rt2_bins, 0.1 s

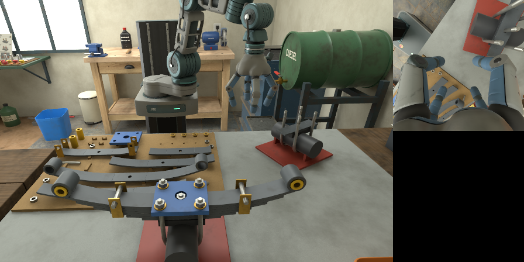R 454 362 191, 1 1 -100, 100 -4 1, 90, tips 0 -53 158, 54 0 158, 0 56 158, -55 0 158. Base. Camera 1218 165 487, -89 2 -46, 3 100 -2

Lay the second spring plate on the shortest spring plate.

0 129 110 122 128 128 117 134 128 129 128 128 128 128 128 128 128 128 128 128 128 128 128
